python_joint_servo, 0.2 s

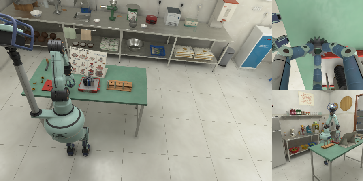R joints -5 15 137 0 20 42, 313 29 92, 0 1 -100, 80 -60 0, 20, tips 0 -18 146, 15 10 146, -16 9 145. Torso joints 279. Base. Camera -977 -458 1437, 68 -11 -73, -3 -99 11
arm.servo_j([-0.081, 0.270, 2.383, -0.004, 0.349, 0.727])
arm.gripper.move(0.020)
arm.move_thumb(0.000, -0.018, 0.146)
arm.move_index(0.015, 0.010, 0.146)
arm.move_middle(-0.016, 0.009, 0.145)
torso.move(0.279)
base.move(0.000, 0.000, 0.000)

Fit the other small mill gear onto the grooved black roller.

arm.servo_j([0.031, 0.190, 2.302, 0.018, 0.518, 0.705])
arm.gripper.move(0.005)
arm.move_thumb(0.000, -0.003, 0.139)
arm.move_index(-0.003, -0.001, 0.134)
arm.move_middle(0.002, -0.002, 0.134)
